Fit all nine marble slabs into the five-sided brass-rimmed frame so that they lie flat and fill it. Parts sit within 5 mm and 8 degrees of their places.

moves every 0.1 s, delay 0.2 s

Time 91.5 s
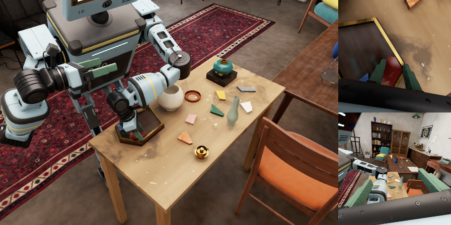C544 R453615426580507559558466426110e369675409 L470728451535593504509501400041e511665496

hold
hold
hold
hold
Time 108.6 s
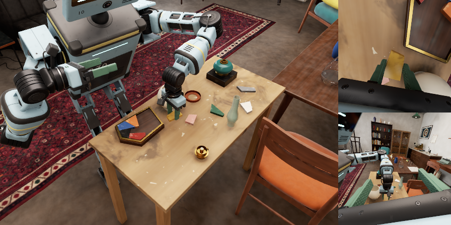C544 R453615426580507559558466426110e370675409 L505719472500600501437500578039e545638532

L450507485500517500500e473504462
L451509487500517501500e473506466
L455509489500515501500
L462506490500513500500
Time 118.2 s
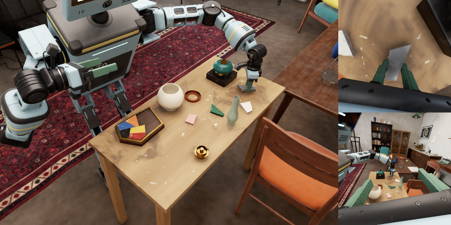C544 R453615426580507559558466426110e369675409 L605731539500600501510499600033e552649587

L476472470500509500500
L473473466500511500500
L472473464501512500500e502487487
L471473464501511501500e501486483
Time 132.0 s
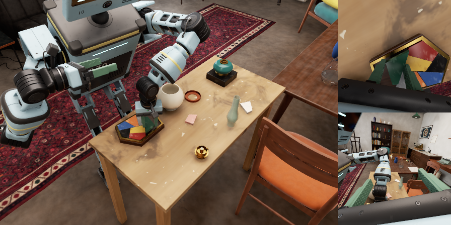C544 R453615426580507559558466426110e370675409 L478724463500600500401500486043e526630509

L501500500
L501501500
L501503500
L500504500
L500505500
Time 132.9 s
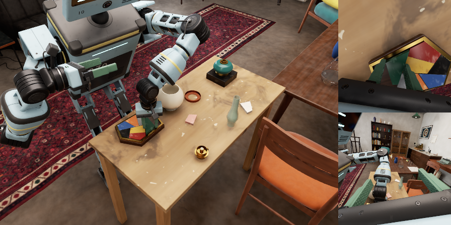C544 R453615426580507559558466426110e370675409 L479726463500600500401500486043e526631508

L500502500
L500502500
L500500500
hold
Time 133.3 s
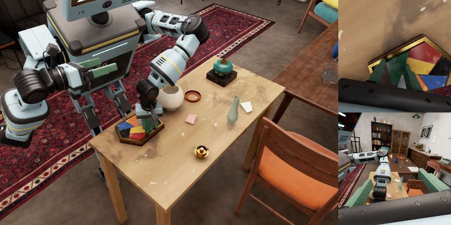C544 R453615426580507559558466426110e370675409 L479728463500600500401500486043e526632508

hold
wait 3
L500500498
L500499497
L499499498
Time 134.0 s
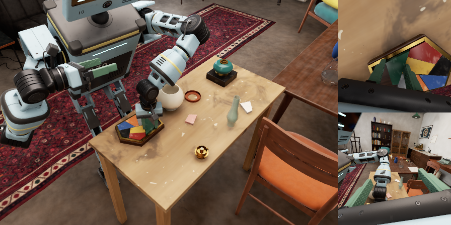C544 R453615426580507559558466426110e370675409 L479728463500600500401500486043e526632508

L499500499500500500510
L500500500500500500509
hold
hold
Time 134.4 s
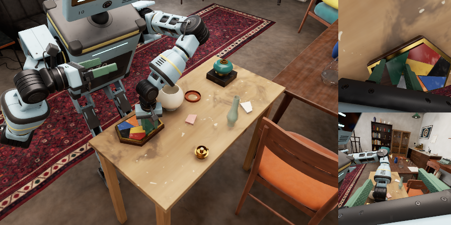C544 R453615426580507559558466426110e370675409 L478728462500600500401500486051e526632507

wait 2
L500498500
L501495500500499500500
L505490502500497500500
L511487505500494500536
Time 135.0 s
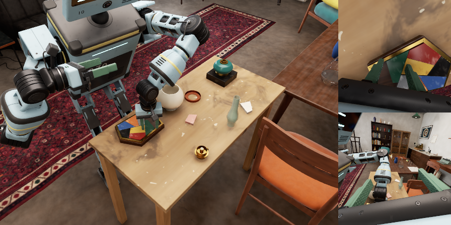C544 R453615426580507559558466426110e370675409 L478727462500600501401500486052e526632508

L522488509500488500500
L532489512500483500500
L541492515500479500500
L546496517500477500500e522493533
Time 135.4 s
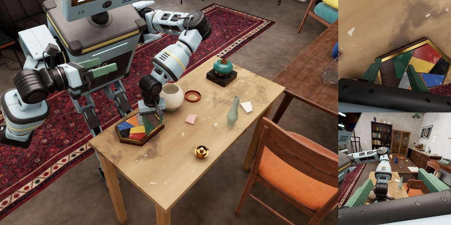C544 R453615426580507559558466426110e370675409 L484722464500600500403500476069e529628512

L548499518500475500500e521494535
L547500517500475500500e523504537
L546504517500475500500e523515536
L545508517500476500500e521520535
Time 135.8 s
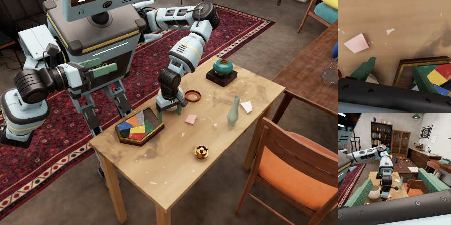C544 R453615426580507559558466426110e370675409 L503720471500600500417500444088e539625527

L541512516500478500500e517521531
L535513513500481499500e511517522
L523511508500486499500e507512515
L513507504500492500500e504510508
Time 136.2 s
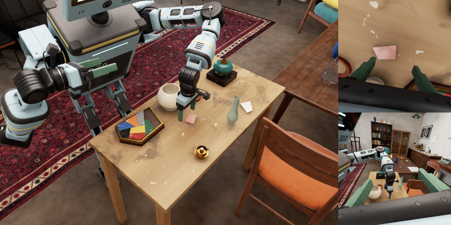C544 R453615426580507559558466426110e369675409 L522723479499600500442499418088e548633543

L506503502500497500500
hold
L500500500
hold
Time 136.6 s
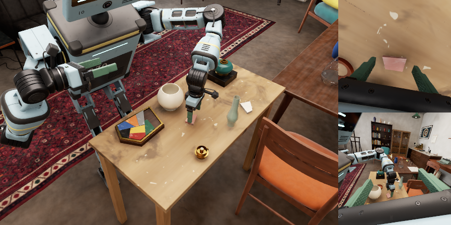C544 R453615426580507559558466426110e370675409 L529727482500600500455500411088e551637548

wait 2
L500507500501499500500
L500514500
L500516501
L500513501
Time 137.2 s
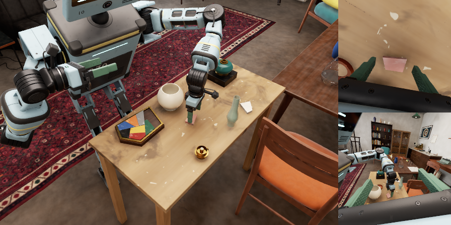C544 R453615426580507559558466426110e370675409 L529728482500600500455500411088e550638547

L500509500
L500505500
L500502500
hold
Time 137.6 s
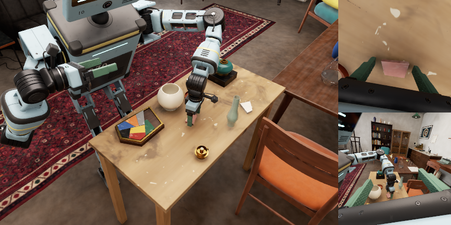C544 R453615426580507559558466426110e370675409 L529734482500600501455501411088e551641546

L500500500500500500460
L500500500500500500460
L500500500500500500460
L500500500500500500460
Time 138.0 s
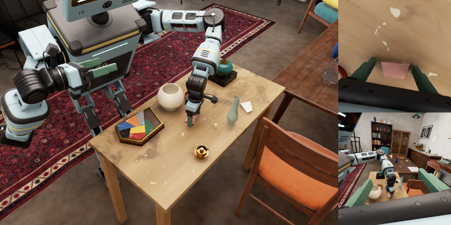C544 R453615426580507559558466426110e370675409 L529734482500600501455501411080e551641545

L500500500500500500490
L500500500500500500490
L500500500500500500490
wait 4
L500497500
L500494499500501500500
L498489497500504500500
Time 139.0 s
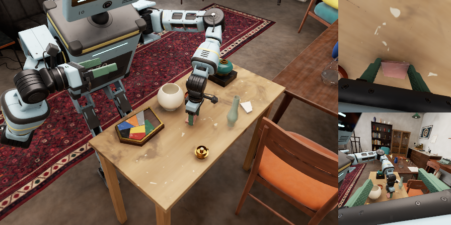C544 R453615426580507559558466426110e370675409 L529734482500600501455501411064e551641545

L495485495500508500500
L491481489500517500500
L487479483500526500500e493487485
L482479478500534500500
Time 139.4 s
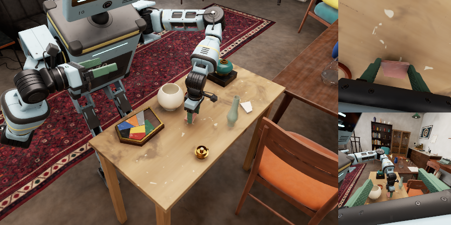C544 R453615426580507559558466426110e370675409 L528730481500600501450501413064e550639545

L477481476500539500500
L473486477500542500500
L469491480500542500500
L465495484500542500500
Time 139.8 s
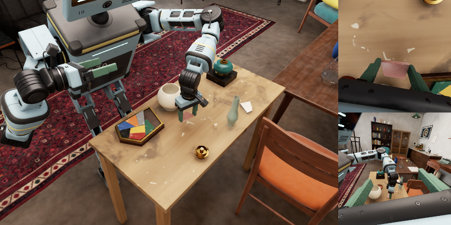C544 R453615426580507559558466426110e370675409 L520720470500600501411501454064e547635537

L463498489499542500500e487498477
L462501495499541501500
L462503500500541501500
L463506505500541500500
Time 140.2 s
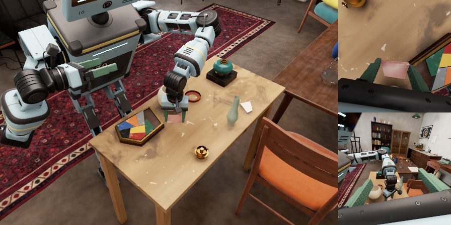C544 R453615426580507559558466426110e370675409 L504719464501600500401501516064e542635527

L464509509500541500500
L468510512500538500500e490503486
L474510512500532500500
L482508509500522500500
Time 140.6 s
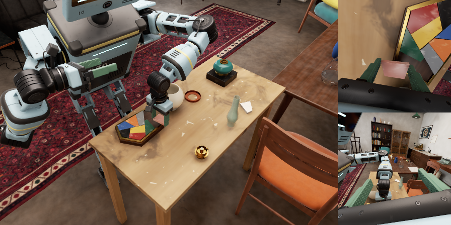C544 R453615426580507559558466426110e370675409 L488722467500600500429500570064e538637519

L489505506501514501500
L495502502
L499500500500501500500
L500500500
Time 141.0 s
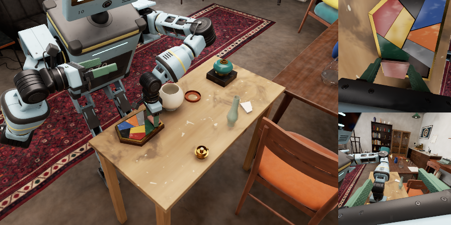C544 R453615426580507559558466426110e369675409 L481724470500600500454499589064e535638516

hold
hold
L501500501
L501502501
L501503501
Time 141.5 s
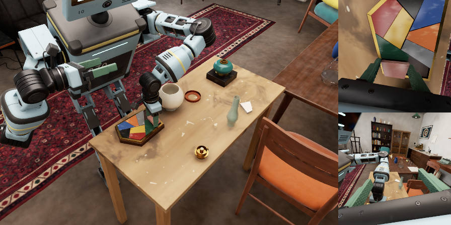C544 R453615426580507559558466426110e369675409 L481725470500600500454500589064e535638515

L500504500
L500504500
L500505500
L500504500
